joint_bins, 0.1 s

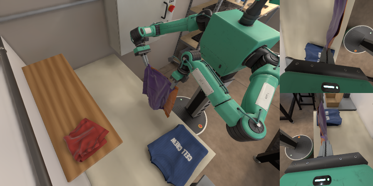R joints 49 46 -40 104 104 -80 -65, 560 -159 1159, -6 75 -65, 94 26 21, 2. L joints 82 31 -76 121 76 -101 11, 497 79 1164, 21 0 -98, -95 -25 -21, 3. Torso joints 781. Base. Camera 905 441 1776, -27 -52 -81, -92 40 5

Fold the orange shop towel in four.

128 128 128 128 128 128 128 1 128 129 128 129 128 128 128 1 128 128 128 128
